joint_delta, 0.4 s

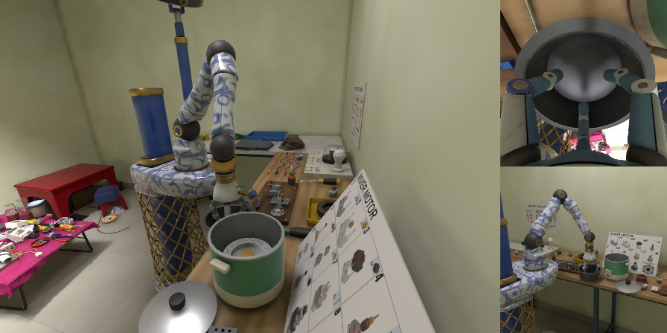R joints -2 36 -35 125 42 31 50, 386 -174 57, 0 0 -100, -43 -90 0, 69, tips 0 -43 147, 37 21 146, -36 21 147. Torso joints 559. Base. Camera 787 -667 467, -50 80 -33, 85 52 -5

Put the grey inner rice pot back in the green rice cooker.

R528525532497529474473556t500470500i527516500m473516500 B500500500
